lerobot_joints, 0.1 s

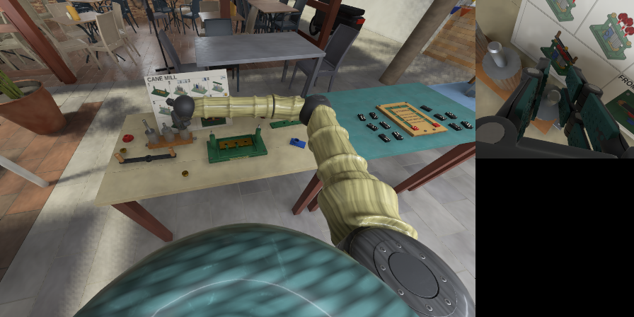R joints 82 29 93 105 45 68 62, 844 63 121, 65 23 -72, 34 -94 0, 22. Torso joints 600. Base. Head -17 51. Camera 123 -23 643, 60 -18 -78, -29 -96 0
{"j1.pos": 81.9, "j2.pos": 29.4, "j3.pos": 93.3, "j4.pos": 105.0, "j5.pos": 44.9, "j6.pos": 67.7, "j7.pos": 62.5, "grip.pos": 20, "t1.pos": 600.2, "forward.pos": 0.0, "left.pos": 0.0, "turn_left.pos": 0.0, "pan.pos": -17.0, "tilt.pos": 50.9}

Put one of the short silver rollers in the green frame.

{"j1.pos": 81.9, "j2.pos": 29.5, "j3.pos": 93.2, "j4.pos": 105.1, "j5.pos": 44.9, "j6.pos": 67.8, "j7.pos": 62.5, "grip.pos": 0, "t1.pos": 600.2, "forward.pos": 0.0, "left.pos": 0.0, "turn_left.pos": 0.0, "pan.pos": -17.0, "tilt.pos": 50.9}
